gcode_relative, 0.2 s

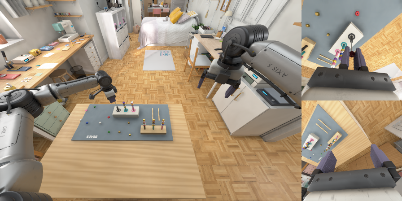R 624 -13 431, 0 0 -100, 0 -100 0, 94. L 481 512 190, 0 0 -100, 46 89 0, 15. Base. Camera 227 41 704, 56 35 -75, 53 -85 0

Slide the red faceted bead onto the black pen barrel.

T2 G91 G1 X9.0 Y-2.9 Z0.5 A0.0 B0.1 C-0.5 S11.3
